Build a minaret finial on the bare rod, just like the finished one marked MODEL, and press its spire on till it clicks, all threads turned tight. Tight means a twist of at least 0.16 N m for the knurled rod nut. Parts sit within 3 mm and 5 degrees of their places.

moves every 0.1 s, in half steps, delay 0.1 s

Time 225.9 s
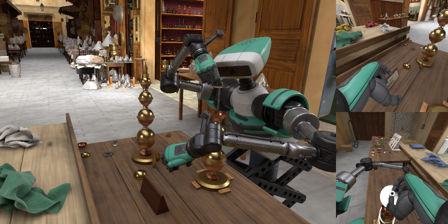C517 R550544482548587493490497401004t518534606i518561608m507545562r490543556l478542551e503556572 L509603447506582557599500490042t516492625i515414625m507456574r490460566l479461559e614574414

R500588500
R501574501e492540526
R501556501 Le503494500
R501536501
R500522500t502510495
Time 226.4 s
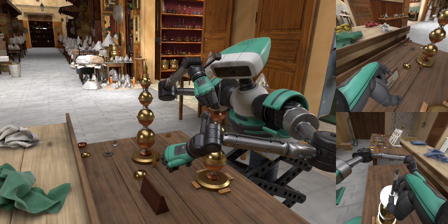C517 R550566482548587493490498401004t518534606i518561608m507545562r490543556l478542551e500568578 L509603447506582557599500490042t516492625i515414625m507456574r490460566l479461559e614573414

R500512500 L501502501
hold
hold
hold
Rt501505498i501495498 L489502511499502501500t499506500i500494500
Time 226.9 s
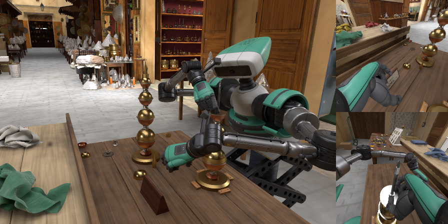C517 R550568482548587493490497401004t519534606i518561608m507545562r490543556l478542551e500569579 L509603448506582557599500490042t516492625i515414625m507456574r490460566l479461559e614573414

Rt500500499i500499500 L473506527496506501500
Rt500499500i500501500 L455512546496510501500
R496496501t500498501i500502500 L443516561493512501500
R482490502t500497500i500503499 L434522570492514503500
R465484505t500497501i500503500 L431524573492516503500e413504526
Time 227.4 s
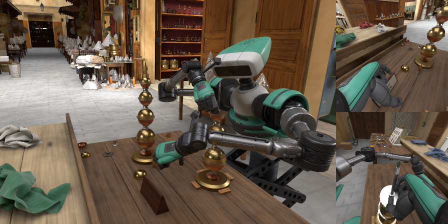C517 R550568482548587493490498401007t519532607i518563608m507545562r490543556l478542551e500569579 L499606458509584553598500482051t515498625i515408625m507456574r490460566l479461559e599575416

R448482513t499494501i499505500m500499504r500498504l500499503 L431532573492516503500e414504533
R439486525m500498507 L431538570490516504500e416508540
R447510546500504500500t499497500m500499508r500498507l501498506 L433546569492516506500e418514546
R458538565500506500500t499499499m500500506r500500504l500499503 L437552567492516506500
R467556580500508503500m500500505r500500504 L444556560493514504500
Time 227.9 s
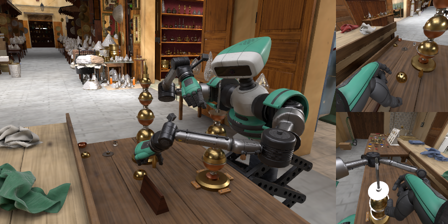C517 R537566488548587492489498401015t518526607i517568608m507543569r490541560l478540554e500571586 L483615475515588546595501468051t515498625i515408625m507456574r490460566l479461559e580577425

R470562585501508501500r500500502l500500502 L452556551492514503500
R471564587501508501500r500500502 L464546537493510504500
R471564587501508501500r500500502e539524614 L476530524496506504500
R473564588501508501500l501500502 L490516510
R473564588503508500500r500499501 L497504503
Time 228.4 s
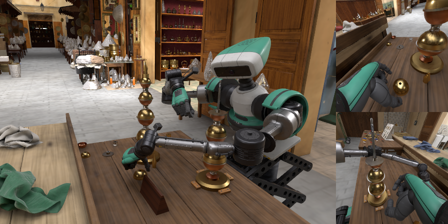C517 R528582510546588488481497402015t517525606i517568608m507543574r490541565l478539558e506581614 L471628487517591539590501457051t515498625i515408625m507456574r490460566l479461559e566583438

R471564587503508500500
R470564585503508503500
R470566588503508503500
R470566588501508501500
R471564587501510501500
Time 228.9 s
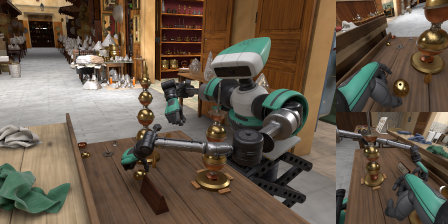C517 R520600533545588486473498404015t517525606i517568608m507543574r490540566l479539559e526578643 L471629487517591539590502457051t515498625i515408625m507456574r490460566l479461559e566583438

R468564587503510500500
R464564585503508500500
R456562582501508501500
R443556576501508501500
R430550569501508501500
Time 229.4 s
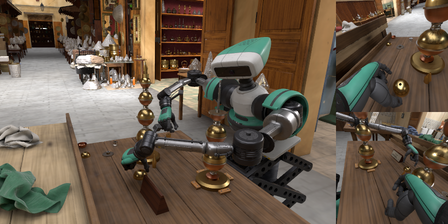C517 R509619557543589482464498407015t517525606i517568608m507543574r490540566l479539559e546560654 L471629487516591539590502457051t515498625i515408625m507456574r490460566l479461559e566583438

R416542557501508501500
R406532545503510503500
R397520531503510503500
R391512519503508503500
R388508511501508501500
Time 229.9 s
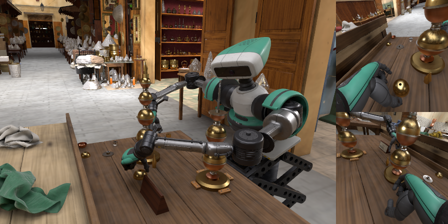C517 R487627569541589480457499410015t517525606i517568608m507543574r490540566l479539559e540567652 L471629487516591539590502457051t515498625i515408625m507456574r490460566l479461559e566583438

R387504507501510501500e443560458
R387502504501510504500e440552450
R387500504501510504500e439546440
R387504504503510503500e436542428
R387500504503510503500e433528417
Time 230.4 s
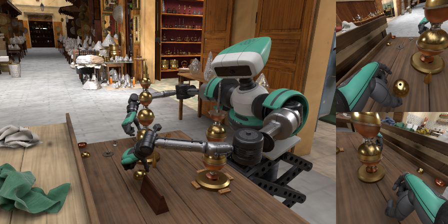C517 R457629572538590477450499414015t517525606i517568608m507543574r490540566l479539559e524583640 L471629487516591539590502457051t515498625i515408625m507456574r490460566l479461559e566583438

R393500504503508503500
R401500504501508504500
R424500501
R448498499501504501500
R472496497
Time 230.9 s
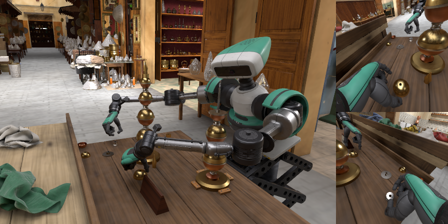C517 R430630573535590475444499417015t517525606i517568608m507543574r490540566l479539559e507586615 L471629487516591539590502457051t515498625i515408625m507456574r490460566l479461559e566583438

R490496499
hold
R499498499501502501500
R499498499
R500498500
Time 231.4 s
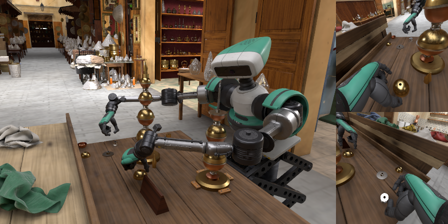C517 R426630573534591475443499418015t517525606i517568608m507543574r490540566l479539559e504583608 L471629487516591539590502457051t515498625i515408625m507456574r490460566l479461559e566583438

L501500501
L503510503
L504522507
L506536514
L507544518
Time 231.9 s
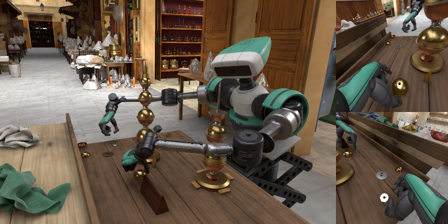C517 R426630573534591475442499418015t517525606i517568608m507543574r490540566l479539559e504584608 L471631488517591539590502457051t515498625i515408625m507456574r490460566l479461559e566584438

L509540517499500499500
L507530513e499506504
L503516508e499500501
hold
hold
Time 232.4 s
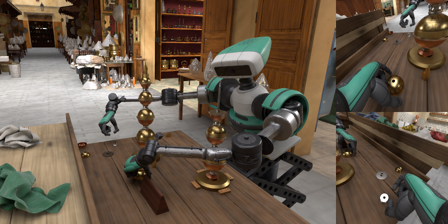C517 R426629573534591475442499418015t517525606i517568608m507543574r490540566l479539559e504583608 L473639491517591538590501457052t515499624i515408625m507456574r490460566l479461559e566587440

Lt501499500
L501506501501500501500
Rt500498504i499503505
Rt501489513i498514514
Rt501478517i498528516 Lt500498500
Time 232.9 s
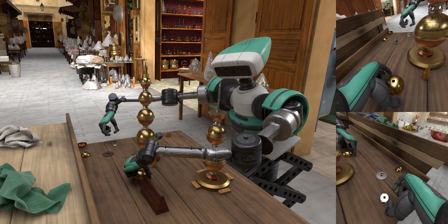C517 R426630573534591475442500418018t517524609i516570612m507543574r490540566l479539559e504584608 L472639491517591538590501457052t515499624i515408625m507456574r490460566l479461559e566587440

Rt500470512i499530509
Rt499474504i501518502 Lt500497500
Rt498485500i501509499 Li500501500
Rt498493499
hold
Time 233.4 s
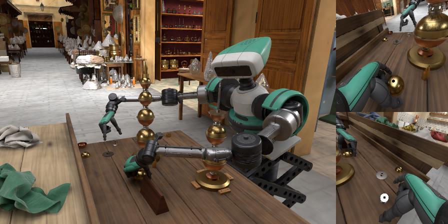C517 R426630573534591475442499418069t517490624i515603624m507543574r490540566l479539559e504584608 L473639491517591538590501457052t515499624i515408625m507456574r490460566l479461559e566587440

Li501501500
Rt500502501i500498501 Lt500494501i500502500
Rt500507501i500493501 Lt500490501i500507500
Rt500513501i500489501 L503506503500500500500t500486500i500512500
Rt500513501i500488501 Lt500487500i500512500
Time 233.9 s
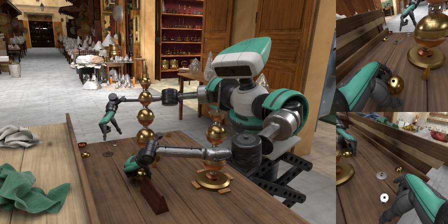C517 R426630573534591475442499418068t515490624i515602625m507543574r490540566l479539559e504584608 L473639491518591538590500457050t515498624i515411625m507456574r490460566l479461559e566587440

Ri500487500 L501506501t499489500i500512500
Rt500504499i500487500 Lt499500500i500501500
Rt499503498i499489500 L501504499t499495500i500505500m500500499r500500499
R500500500t499508499i499489500 L501492499t500490499i501509499m500500497r500500497l501500497
Rt500510500i500495500 L501476499t500488499i501512499
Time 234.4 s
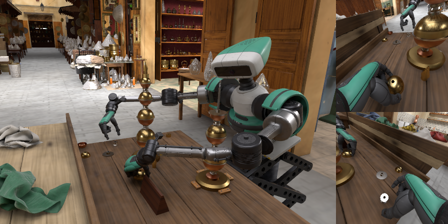C517 R426630573534591475442499418042t515505625i515580625m507543574r490540566l479539559e504584608 L473639492518591538590501457036t516488624i515419626m507456573r490460565l479461559e566587439

Rt500511500i500496500 L507448499m500500497r500500497
Rt500501500i500497500 L516426496t501486498i501514498m500500497r500500497l500500498
Rt500503500i501492499m500500499r500500499l500500499 L532412490500502500500m500500497l500500498e525458466
Ri500499500m499500500r500500501l500499500 L549408487500504500500i501514498m500500497r500500497l500499498e536456457
Rt500505500r500500501 L559406485501504499500e543458456
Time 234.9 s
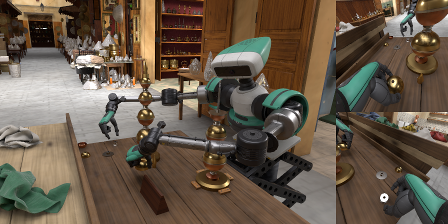C517 R426630573534591475442499418029t515514624i515573625m507543574r490540566l479539559e504584608 L476625491517591538590501457034t516487624i515420625m507456569r490460561l479461555e569581434

Rt500502500i500502500l500500501 L563406484501506499500m500500497r500499497l500499498e545462460
Rt500503500i500502500 L562406482501506499500e549464464
Ri500501500 L562406482501506499500m500500497l500499498e545466471
Rr500500499 L563406484501506499500r499499499l500499498e545468474
L565406482501506499500e542468477
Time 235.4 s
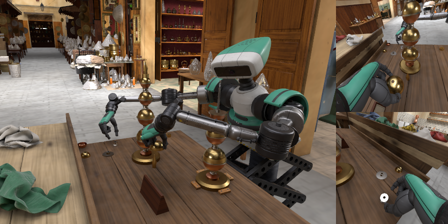C517 R426630573534591475442499418025t515519625i515574625m506543574r490540567l479539560e504583608 L494598485519591537588501453034t516487624i515421625m507456564r491459557l478459552e584568422

L565406482501506499500e541470481
L563406484501506499500t501486499m500499499r500499499e537472486
L563404484501506499500e534470488
L563408484501506499500e531470491
L562406482501506499500
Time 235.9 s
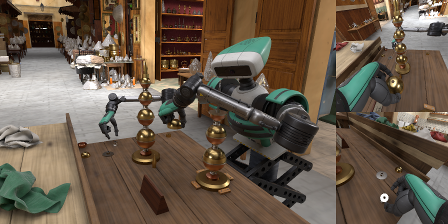C517 R426630573534591475442500418025t515519625i515574625m506543574r490540566l479539560e504584609 L510576481520591537586501449034t516487624i515421625m507455563r490458556l478458551e593562419

L562404482501506499500
L565404482500506500500
L563404484500506500500
L562406482501506499500e520466500
L562408482
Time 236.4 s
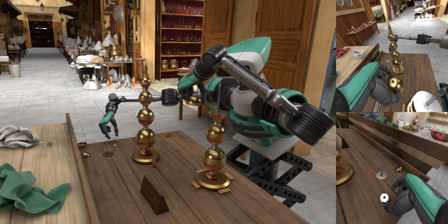C517 R426630573534591475442500418025t515519625i515574625m506543574r490540566l479539560e504584608 L527551477521591536584502446034t516487625i515421625m507455563r490458556l478458551e600555417

L556416485501504499500
L548428488501506499500
L535446490
L524464493
L514480497
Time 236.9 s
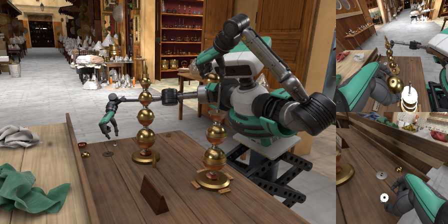C517 R426630573534591475442500418025t515519625i515574625m506543574r490540566l479539560e504583608 L541531473523591536582502443034t516487625i515421625m507455563r490458556l478458551e603548419

L506492500499502499500
hold
hold
L507500513
L519500527
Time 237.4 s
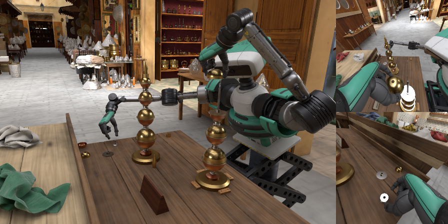C517 R426630573534591475442500418025t515519625i515574625m506543574r490540566l479539560e504583608 L542529472524591535581501442034t516487625i515421625m507455563r490458556l478458551e603547419

L529500542499498499500e514492500
L532504548499498496500
L523522537
L511538517
L504544504
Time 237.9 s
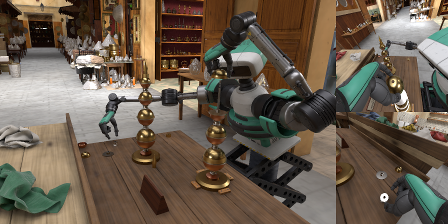C517 R426630573534591475442499418025t515519625i515574625m506543574r490540566l479539560e504584609 L548531482525591534582499442034t516487625i515421625m507455563r490458556l478458551e606547418

L503540500
L500532500
L500528500
L500534500
R501500499 L500546500e524518493
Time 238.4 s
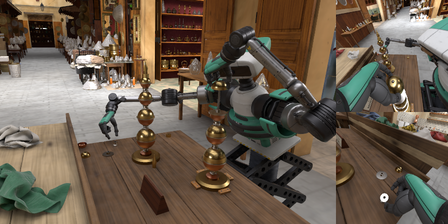C517 R426630573534591475442500418025t515519625i515574625m506543574r490540566l479539560e504584609 L549542482526590534582499443034t516487625i515421625m507455563r490458556l478458551e610553416

R503508497 L500562500e534522491
R507518496 L500574500
R513530493500498500500 L500568500
R514534491 L500554500
R513530493 L501536501
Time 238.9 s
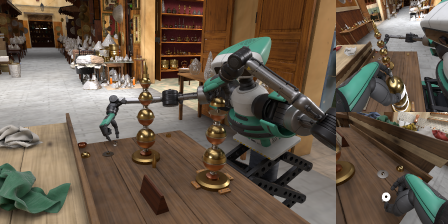C517 R428633572534591476443500418025t515519625i515574625m506543574r490540566l479539560e505586610 L549558482526590535582499442035t516487625i515421625m507455563r490458556l478458551e617559414

R508522494 L501524501
R504512496 L500512500
R501504499
hold
hold
